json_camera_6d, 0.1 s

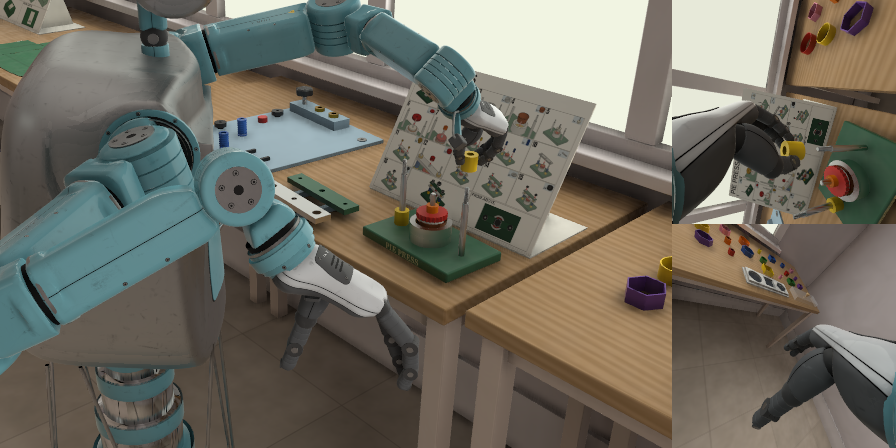R 10 142 815, -2 90 44, 99 8 -12, 96, tips 15 -12 123, 21 106 124, 4 106 125. L 227 -113 1367, -17 56 81, -93 19 -33, 20, tips 15 -29 124, 24 -64 125, 7 -64 125. Base. Camera 710, 1 -90 -44
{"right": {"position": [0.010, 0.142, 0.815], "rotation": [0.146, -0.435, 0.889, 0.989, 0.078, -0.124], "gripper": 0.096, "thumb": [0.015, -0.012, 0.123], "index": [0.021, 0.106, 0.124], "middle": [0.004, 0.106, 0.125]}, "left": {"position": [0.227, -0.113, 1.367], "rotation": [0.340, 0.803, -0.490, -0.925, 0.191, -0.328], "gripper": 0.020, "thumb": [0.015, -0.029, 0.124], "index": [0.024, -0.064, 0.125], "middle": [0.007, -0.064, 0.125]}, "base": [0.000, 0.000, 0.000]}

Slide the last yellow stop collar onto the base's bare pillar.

{"right": {"position": [0.010, 0.142, 0.815], "rotation": [0.146, -0.435, 0.888, 0.989, 0.078, -0.124], "gripper": 0.096, "thumb": [0.015, -0.012, 0.123], "index": [0.021, 0.106, 0.124], "middle": [0.004, 0.106, 0.125]}, "left": {"position": [0.227, -0.102, 1.367], "rotation": [0.341, 0.802, -0.490, -0.925, 0.193, -0.328], "gripper": 0.005, "thumb": [0.017, -0.042, 0.121], "index": [0.023, -0.057, 0.123], "middle": [0.006, -0.058, 0.123]}, "base": [0.000, 0.000, 0.000]}
